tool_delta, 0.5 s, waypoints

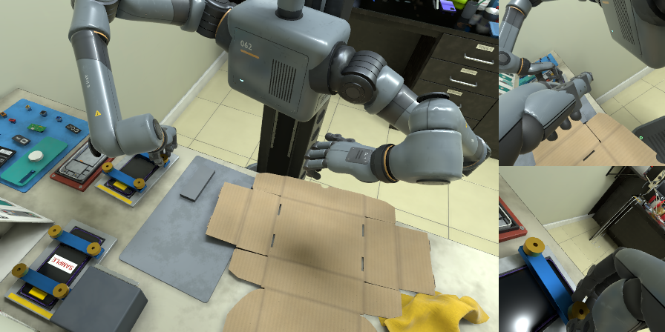R -200 645 553, 0 100 1, 7 -1 100, 17, tips 16 30 123, 25 64 124, 6 63 124, -13 42 57. L 211 513 411, 2 97 23, 88 9 -47, 0, tips 67 -95 79, 27 -81 105, 6 -85 111, -16 -79 106. Camera 1516, 4 77 64, 100 -5 0

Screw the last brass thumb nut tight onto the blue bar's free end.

R501503500500499635485t503519494i499492498m500491496r500499500 L500499500t499500500i500500500m500500500r500500499
